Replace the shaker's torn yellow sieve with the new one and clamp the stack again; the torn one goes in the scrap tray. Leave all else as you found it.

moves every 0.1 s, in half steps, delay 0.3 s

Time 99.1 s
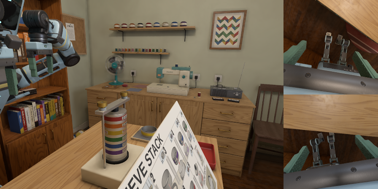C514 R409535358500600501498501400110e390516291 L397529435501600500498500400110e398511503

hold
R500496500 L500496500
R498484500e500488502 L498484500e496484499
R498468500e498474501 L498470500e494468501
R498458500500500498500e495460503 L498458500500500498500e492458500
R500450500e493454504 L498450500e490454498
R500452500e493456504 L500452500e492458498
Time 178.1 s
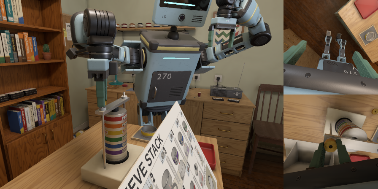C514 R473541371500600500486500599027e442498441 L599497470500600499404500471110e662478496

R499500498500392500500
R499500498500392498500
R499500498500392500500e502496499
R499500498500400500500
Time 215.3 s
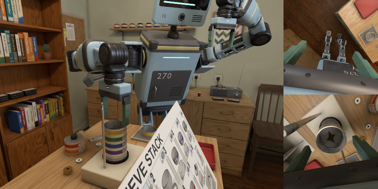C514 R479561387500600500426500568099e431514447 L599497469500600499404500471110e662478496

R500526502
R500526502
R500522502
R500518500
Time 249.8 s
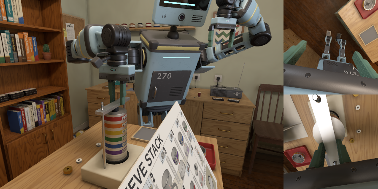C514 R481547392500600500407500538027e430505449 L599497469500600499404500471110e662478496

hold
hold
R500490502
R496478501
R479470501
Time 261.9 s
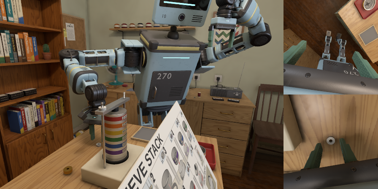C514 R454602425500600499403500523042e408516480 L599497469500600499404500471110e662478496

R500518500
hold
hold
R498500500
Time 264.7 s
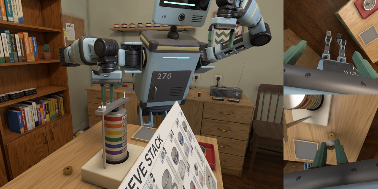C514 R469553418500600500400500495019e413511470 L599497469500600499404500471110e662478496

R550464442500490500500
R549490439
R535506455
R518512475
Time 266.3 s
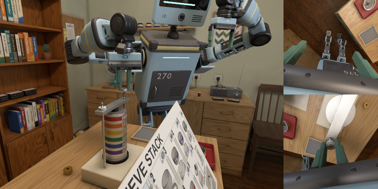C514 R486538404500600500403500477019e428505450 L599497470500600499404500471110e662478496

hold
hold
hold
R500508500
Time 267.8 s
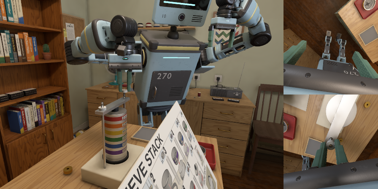C514 R486539404500600499403500477019e428506450 L599497469500600499404500471110e662478496

R497506495
R495506497
R500502502
hold
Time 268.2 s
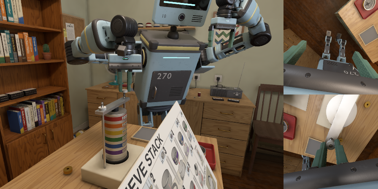C514 R486539403500600500403500477019e428506450 L599497470500600499404500471110e662478496

R502502500
R502506500502500499500
R500506500
R500506500
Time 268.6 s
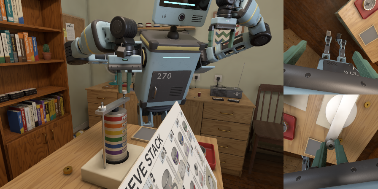C514 R486540403500600500403500477019e428506450 L599497469500600499404500471110e662478496

R500506500
R502506500
R500506500
R500506502
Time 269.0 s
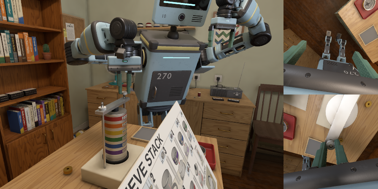C514 R486541403501600501403501477019e428507450 L599497469500600499404500471110e662478496

R500506502502500499500
R502504500
R502504500
R502506500
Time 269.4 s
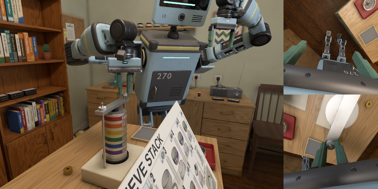C514 R486542403501600501403501477019e428507450 L599497469500600499404500471110e662478496

R500506500
R500504500
R500504500
R500504502
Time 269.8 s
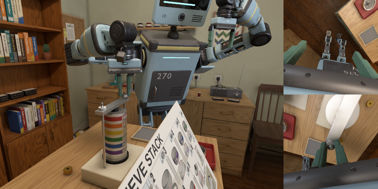C514 R486543403501600502403501477019e428507450 L599497469500600499404500471110e662478496

R500506502
R500506500
R500506500
R500508500
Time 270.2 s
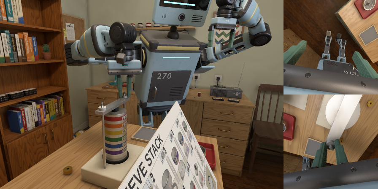C514 R486544403501600502403502477019e428508451 L599497469500600499404500471110e662478496

hold
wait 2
R500506500
R500506500502500500500
R500500500500500500500
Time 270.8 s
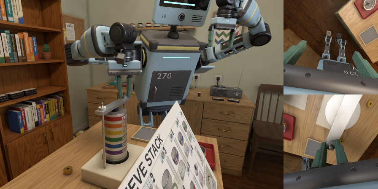C514 R486545403501600502403501477019e428508451 L599497470500600499404500471110e662478496

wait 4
R500502500
R500504500
hold
hold
hold
R500504502
R498504500
hold
R499504498
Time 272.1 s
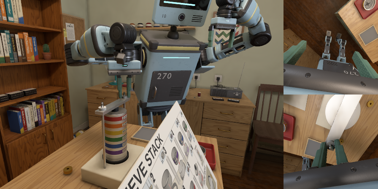C514 R486545403501600501403501477019e428508451 L599497469500600499404500471110e662478496

R500502498
R502500500
R503500503
hold
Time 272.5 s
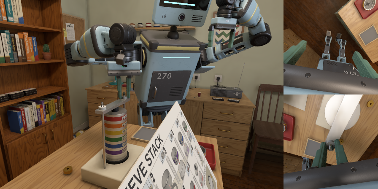C514 R486545403501600501403501477019e428508451 L599497469500600499404500471110e662478496

R500500500
hold
hold
R500500500500500500514
hold
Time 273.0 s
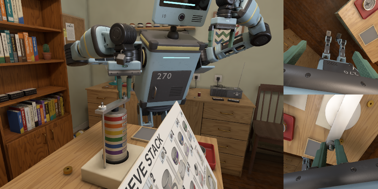C514 R486545403501600501403501477019e428508451 L599497469500600499404500471110e662478496

hold
hold
hold
hold
R498482500498500501500
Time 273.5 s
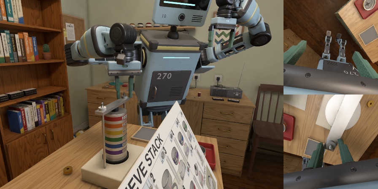C514 R486545403501600501403501477033e428508451 L599497469500600499404500471110e662478496

R497464503
R496462518
R490476533500498502500
R482506549
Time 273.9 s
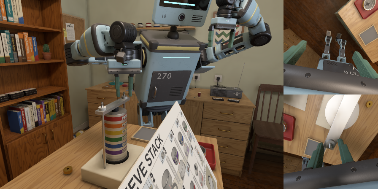C514 R486542403501600500403501477033e428508451 L599497469500600499404500471110e662478496

R480534561500496500505
R478560561500492500500
R478578550500490500506
R478590542502490500500
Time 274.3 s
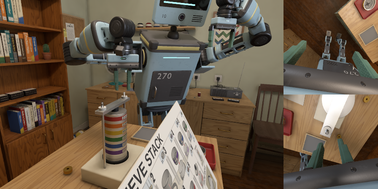C514 R483540412500600500403500476034e424507454 L599497469500600499404500471110e662478496

R478594534502490500505
R477594530500490498500
R476594525500488498500
R476596523500488500500
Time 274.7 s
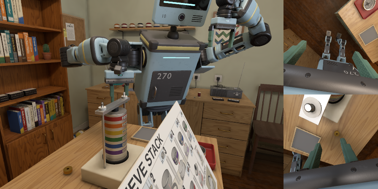C514 R478558423499600500405499469049e416512465 L599497469500600499404500471110e662478496

R479598522500490500500
R481598518500492500500
R484594517500494500500
R486578515498496500500
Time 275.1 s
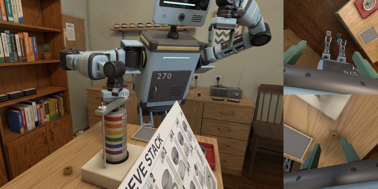C514 R473579428500600500408500461049e411515472 L599497469500600499404500471110e662478496

R491556512
R494528507
hold
R500500500
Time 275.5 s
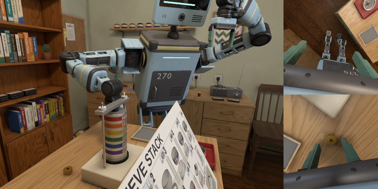C514 R470598432500600500410500457049e410518474 L599497469500600499404500471110e662478496

hold
R500502500
R500516498
R500528498
R502530499
R502524500e507502487
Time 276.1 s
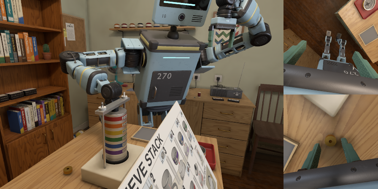C514 R469601433500600500410500457049e410518475 L599497469500600499404500471110e662478496

R500514500
hold
hold
R500500500502498500469
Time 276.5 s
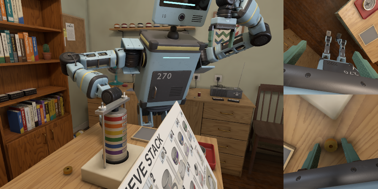C514 R470607433500600500410500457049e411520472 L599497469500600499404500471110e662478496

hold
R500500500500500500500
hold
hold
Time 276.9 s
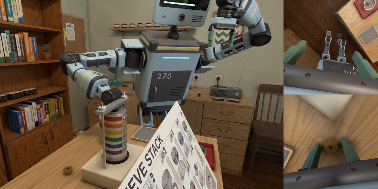C514 R470607432500600500410500456042e412520472 L599497469500600499404500471110e662478496

hold
R500490500
R500472498
R501444494
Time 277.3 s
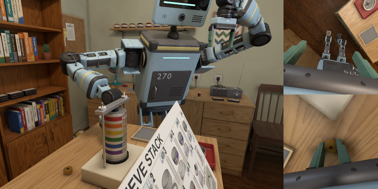C514 R470607432500600500410500456027e412520472 L599497469500600499404500471110e662478496

R505420489
R508406481500498500500
R512404474500496500500
R513404472500496500500
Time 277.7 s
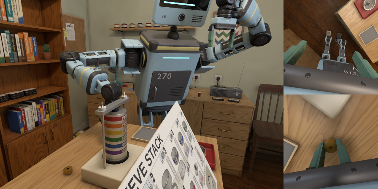C514 R470598431500600500410500456027e411518474 L599497469500600499404500471110e662479496

R513404470
R513402470500496500500
R515402471
R517404473502498500500
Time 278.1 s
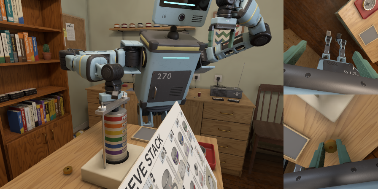C514 R472577426500600500411500454027e411515473 L599497469500600499404500471110e662479496

R517404473502498500500e526476461
R517404471
R519406470
R527420463
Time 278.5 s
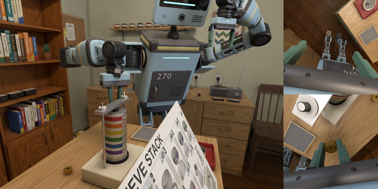C514 R476555420500600500412501452027e414512467 L599497469500600499404500471110e662478496

R534438452
R536470443
R534496440
R524512456
